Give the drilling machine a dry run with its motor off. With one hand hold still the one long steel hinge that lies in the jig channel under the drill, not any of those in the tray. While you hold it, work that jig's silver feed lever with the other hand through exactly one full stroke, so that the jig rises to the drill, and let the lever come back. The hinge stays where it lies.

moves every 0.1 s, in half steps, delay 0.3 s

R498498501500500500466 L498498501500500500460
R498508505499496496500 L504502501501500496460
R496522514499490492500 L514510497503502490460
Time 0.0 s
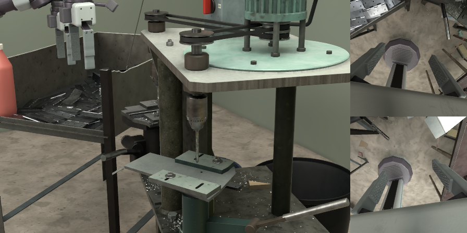C518 R439574580500600500544500410104e432475528 L413588660500600500544500410104e341553665

R495542523499482485500 L527520497507504483460
R496556531499476479500 L537526497509504478460
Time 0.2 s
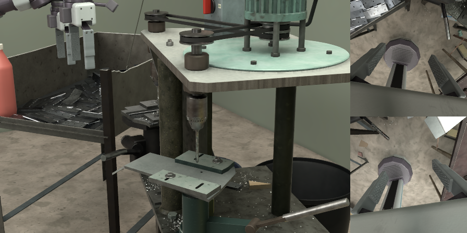C518 R440575581501600500545500411100e432475529 L413589660501600500544500410095e341553665

R496566537498472475500 L544530497510504473460
R498568541497470473500 L545530495511506471466
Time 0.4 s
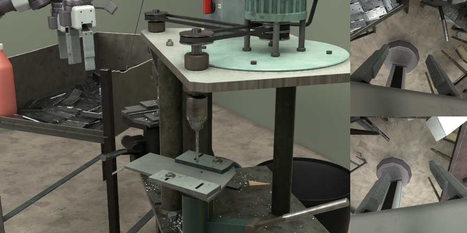C518 R439580583506600500552496414078e433478531 L417591659508600503543500410073e341554665

R497568539497472473500 L545530495511506471500
R497566539498472475500e503558545 L545528495510506473500
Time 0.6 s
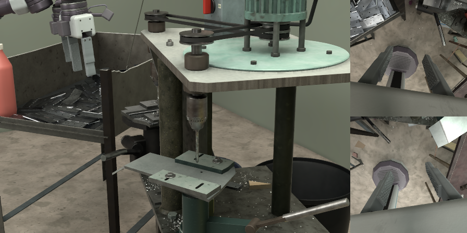C518 R439585586513599500558492419070e434483536 L421594659514599506542499409059e340554667

R497566539500470475500e498556543 L547526494510506473500
R497566539499470473500 L549526493511506471500
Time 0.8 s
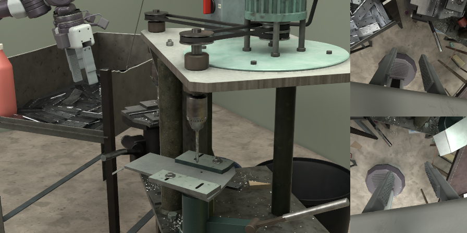C518 R439592590522598500564486425070e435489541 L425597658524597509540499408041e339554670

R496564537499472473500 L547526494511504471500
R495564540498472475500 L545526495509506471500
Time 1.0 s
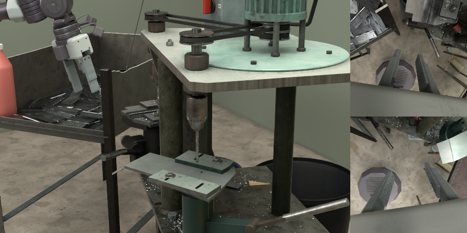C518 R439599594529596502570480432070e436494545 L430600658532594512538499408034e339554672

R496566542498470475500 L545526495509506471500
R496566544500470475500e480558528 L544526493511506471500
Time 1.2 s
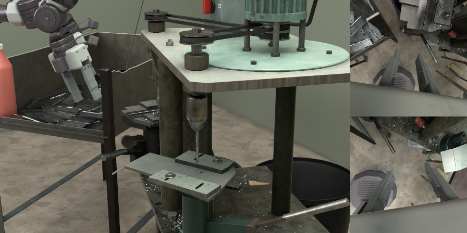C518 R439606598538592505575473439070e435501549 L435603657542590515536499407034e340553676

R498564541500470475500e477560531 L544524493511504471500
R497564539498470475500e475558543 L544524493510506473500
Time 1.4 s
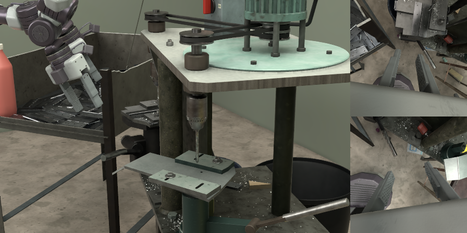C518 R439615603546588509578464450070e433507552 L441606656552584517534498406034e341552678

R497560539498472475500e475556556 L542522493510506473500
R496552537500474477500e474552558 L536518494508504476500
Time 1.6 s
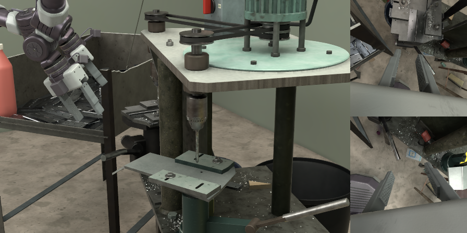C518 R439620606551585512579459455070e431513555 L444608656558579519533499406034e344551679

R496540531500480481500e476542547 L528514496508504480500
R496530525500484487500e479532535 L522508496505504485500
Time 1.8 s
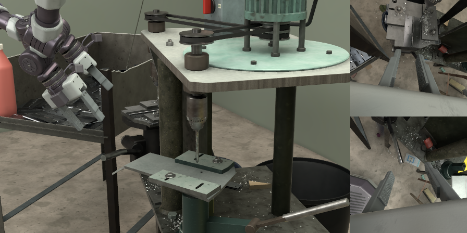C518 R438626610556581516580452464070e428518561 L449611655565573521531499405034e346550677

R499516515501490491500e486520520 L512504498503502490500
hold
